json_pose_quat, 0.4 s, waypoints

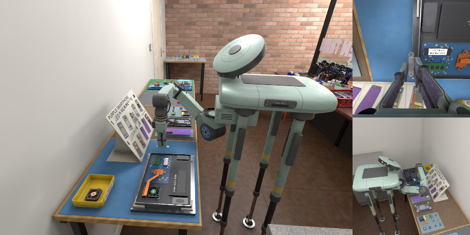R 488 140 71, 0 -1 -100, -12 99 -1, 13. Base. Camera 262 961 651, 16 -88 -45, -98 -18 0
{"arm": {"position": [0.488, 0.140, 0.071], "rotation": [0.002, 0.060, -0.998, 0.003], "gripper": 0.013}, "base": [0.000, 0.000, 0.000]}

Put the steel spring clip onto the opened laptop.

{"arm": {"position": [0.474, 0.256, 0.077], "rotation": [0.002, 0.060, -0.998, 0.001], "gripper": 0.007}}
